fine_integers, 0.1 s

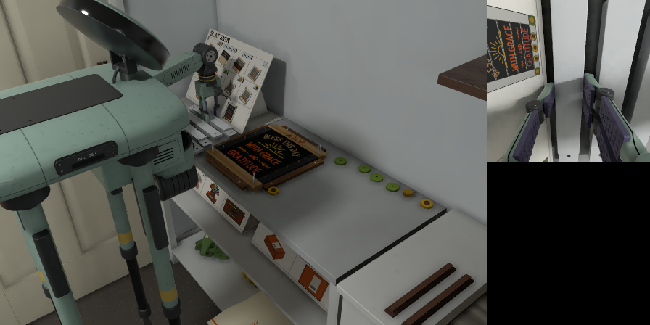R 601 415 25, 0 0 -100, -100 0 0, 35. Base. Camera -186 -972 848, 46 70 -55, 81 -58 -5
60144,41547,2532,22166,-22249,-34,3534,0,0,0

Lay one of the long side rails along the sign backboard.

59926,41202,5919,22168,-22252,-27,2783,3,-1,0
